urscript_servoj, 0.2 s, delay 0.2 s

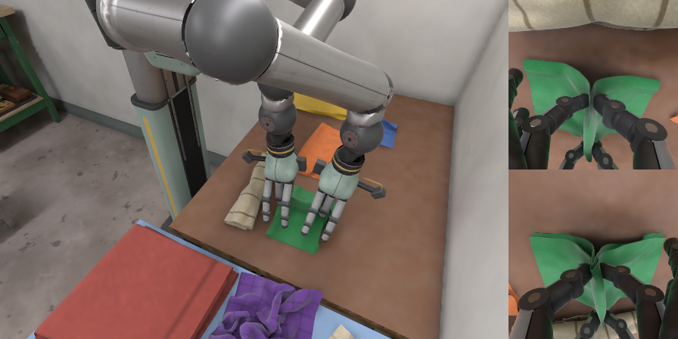R joints 103 28 -126 97 -64 15 -117, 502 -194 857, -14 -3 -99, 5 -100 2, 1, tips 0 -9 144, 23 78 145, 0 10 146, -23 88 141. L joints 88 -23 -104 76 -78 -7 102, 408 -203 857, 14 0 -99, -5 100 -1, 1, tips 0 8 145, 23 -77 145, 0 -10 146, -23 -78 145. Torso joints 734. Base. Camera 565 -669 1429, -33 63 -70, 89 45 -2
servoj([1.8041, 0.4951, -2.1988, 1.6972, -1.1198, 0.2584, -2.0341]) # right
rq_move(253) # right
set_thumb([0.000, -0.009, 0.144]) # right
set_index([0.023, 0.078, 0.145]) # right
set_middle([0.000, 0.010, 0.146]) # right
set_ring([-0.023, 0.088, 0.141]) # right
servoj([1.5437, -0.4007, -1.8190, 1.3240, -1.3563, -0.1135, 1.7843]) # left
rq_move(254) # left
set_thumb([0.000, 0.008, 0.145]) # left
set_index([0.023, -0.077, 0.145]) # left
set_middle([0.000, -0.010, 0.146]) # left
set_ring([-0.023, -0.078, 0.145]) # left
set_torso([0.734])
set_base([0.000, 0.000, 0.0000])

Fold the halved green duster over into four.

servoj([1.9236, 0.4749, -2.1827, 1.7479, -1.2481, 0.3164, -1.9882]) # right
rq_move(255) # right
set_thumb([0.000, 0.006, 0.137]) # right
set_index([0.023, 0.077, 0.145]) # right
set_middle([0.000, -0.013, 0.135]) # right
set_ring([-0.023, 0.088, 0.140]) # right
servoj([1.7112, -0.3328, -1.7841, 1.4963, -1.2743, -0.0246, 1.8912]) # left
rq_move(255) # left
set_thumb([0.000, -0.006, 0.138]) # left
set_middle([0.000, 0.012, 0.135]) # left
set_ring([-0.023, -0.079, 0.145]) # left
set_torso([0.732])
set_base([0.000, 0.000, -0.0001])
